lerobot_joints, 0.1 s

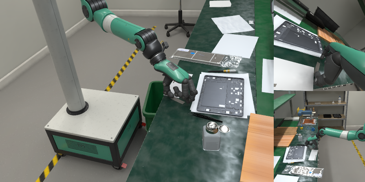R joints 32 19 69 4 -44 -12, 672 -347 13, 7 -12 -99, 91 -40 12, 37, tips 22 18 141, 23 96 142, 8 54 93. Camera 848 -1135 633, -34 75 -57, 94 34 -11
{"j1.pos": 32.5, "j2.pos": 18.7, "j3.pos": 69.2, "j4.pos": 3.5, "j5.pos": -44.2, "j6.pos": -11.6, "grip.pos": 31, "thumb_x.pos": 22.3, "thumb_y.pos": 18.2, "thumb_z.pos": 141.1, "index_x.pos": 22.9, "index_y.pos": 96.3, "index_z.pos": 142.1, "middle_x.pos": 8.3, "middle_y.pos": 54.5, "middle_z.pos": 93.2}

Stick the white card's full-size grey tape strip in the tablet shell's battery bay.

{"j1.pos": 32.5, "j2.pos": 18.9, "j3.pos": 67.5, "j4.pos": 4.1, "j5.pos": -41.8, "j6.pos": -11.8, "grip.pos": 18, "thumb_x.pos": 25.3, "thumb_y.pos": 24.2, "thumb_z.pos": 140.1, "index_x.pos": 22.9, "index_y.pos": 96.7, "index_z.pos": 142.3, "middle_x.pos": 8.3, "middle_y.pos": 54.6, "middle_z.pos": 92.7}
